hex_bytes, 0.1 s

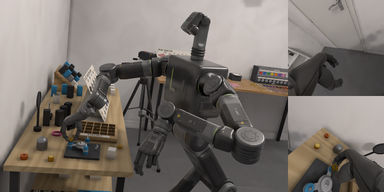R -257 623 1320, 0 100 -1, -100 0 -9, 18, tips 14 30 124, 23 62 125, 6 64 125, -10 43 56, -22 42 51. L 78 557 1006, 0 100 0, 50 0 86, 45, tips 15 -17 124, 24 -77 126, 7 -76 126, -10 -40 66, -22 -39 60. Base. Camera 690, 4 27 96, 99 -14 0

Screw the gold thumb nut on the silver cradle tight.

8008008007F87FEA77F648008008008008008008008008008008008008008008007FD7FC80380080080087B800800800800800800800800800800800800800800800800800800
